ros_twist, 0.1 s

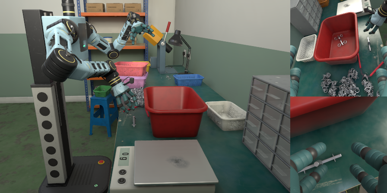R 374 -258 105, 51 -18 -84, -35 -94 0, 34, tips 19 -25 131, 19 25 131, -19 25 131, -19 -25 131. L 447 102 423, 22 -83 -52, -94 -4 -35, 112, tips 19 66 131, 19 -66 131, -19 -66 131, -19 66 131. Camera 385 -1240 487, 6 95 -32, 100 -6 0

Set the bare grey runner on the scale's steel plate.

right_twist: {linear: {x: 0.003, y: 0.106, z: 0.004}, angular: {x: -0.04, y: -0.01, z: 0.26}}
right_gripper: {position: 0.033}
right_thumb: {thumb_x: 0.000, thumb_y: 0.000, thumb_z: 0.000}
right_index: {index_x: 0.000, index_y: 0.000, index_z: 0.000}
right_middle: {middle_x: 0.000, middle_y: 0.000, middle_z: 0.000}
right_ring: {ring_x: 0.000, ring_y: 0.000, ring_z: 0.000}
left_twist: {linear: {x: 0.000, y: 0.001, z: 0.000}, angular: {x: 0.00, y: 0.00, z: 0.00}}
left_gripper: {position: 0.112}
left_thumb: {thumb_x: 0.000, thumb_y: 0.000, thumb_z: 0.000}
left_index: {index_x: 0.000, index_y: 0.000, index_z: 0.000}
left_middle: {middle_x: 0.000, middle_y: 0.000, middle_z: 0.000}
left_ring: {ring_x: 0.000, ring_y: 0.000, ring_z: 0.000}
